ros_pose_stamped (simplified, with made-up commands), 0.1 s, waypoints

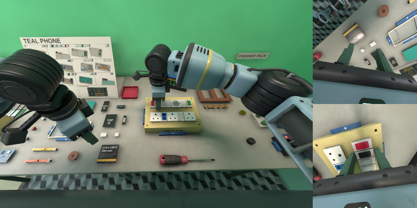R 534 -7 63, 0 0 -100, 100 2 0, 49. L 356 209 125, 0 1 -100, 73 68 0, 55. Base. Head 0 50. Camera 204 0 447, 64 0 -77, 0 -100 0
right_pose: {position: {x: 0.5341, y: -0.0069, z: 0.0628}, orientation: {x: 0.702, y: 0.712, z: 0.002, w: 0.002}}
right_gripper: {position: 0.0492}
left_pose: {position: {x: 0.3561, y: 0.2089, z: 0.1255}, orientation: {x: -0.399, y: -0.917, z: -0.003, w: 0.001}}
left_gripper: {position: 0.0552}
base: {forward: 0.0000, left: 0.0000, turn_left: 0.000}
head: {pan: 0.001, tilt: 0.874}

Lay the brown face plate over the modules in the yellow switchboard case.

right_pose: {position: {x: 0.5341, y: -0.0119, z: 0.0728}, orientation: {x: 0.701, y: 0.713, z: -0.003, w: 0.002}}
left_pose: {position: {x: 0.3557, y: 0.2092, z: 0.1252}, orientation: {x: -0.399, y: -0.917, z: -0.003, w: 0.001}}
base: {forward: 0.0002, left: -0.0001, turn_left: 0.000}
head: {pan: 0.016, tilt: 0.866}
